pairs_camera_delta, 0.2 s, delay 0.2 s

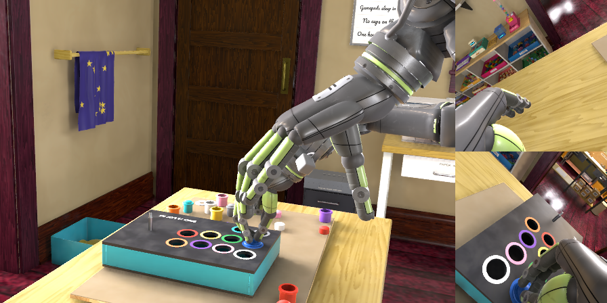R 50 160 994, -6 97 22, -99 -9 15, 0, tips 14 39 124, 24 54 126, 6 50 123, -10 40 62, -21 39 56. L 80 54 525, -5 97 23, 100 7 -6, 96, tips 15 12 123, 21 -106 124, 4 -106 125, -13 -107 122, -28 -104 102. Base. Camera 461, 5 -97 -23

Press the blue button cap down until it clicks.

R: position x=+9 y=-32 z=+50 rotation rx=+0.0 ry=+6.5 rz=+0.7 grip=+36 thumb thumb_x=+1 thumb_y=-18 thumb_z=+1 index index_x=-1 index_y=+18 index_z=-1 middle middle_x=+0 middle_y=+23 middle_z=+3 ring ring_x=+0 ring_y=+0 ring_z=+2 little little_x=+0 little_y=+0 little_z=+3 | L: position x=-4 y=+0 z=+1 rotation rx=+0.0 ry=+0.1 rz=-0.3 | base forward=+0 left=+0 turn_left=+0.0
